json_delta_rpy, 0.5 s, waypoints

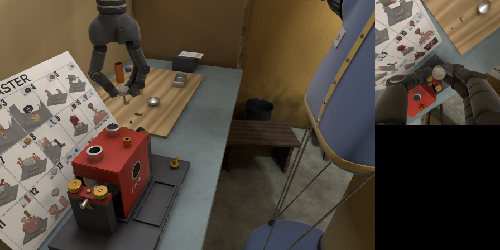R 679 118 1013, 1 -1 -100, -75 -66 0, 22, tips 0 -22 176, 15 22 178, -15 23 178. Camera 420 673 1293, 13 -83 -55, -98 -18 3

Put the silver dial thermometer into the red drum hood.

{"arm": {"position": {"x": -65.3, "y": 147.7, "z": 37.6}, "rotation": {"roll": 0.3, "pitch": 0.1, "yaw": -1.0}, "grip": 0.05, "thumb": {"thumb_x": 0.0, "thumb_y": 7.6, "thumb_z": -2.9}, "index": {"index_x": 0.0, "index_y": -6.8, "index_z": -1.9}, "middle": {"middle_x": 0.0, "middle_y": -5.0, "middle_z": -1.5}}}
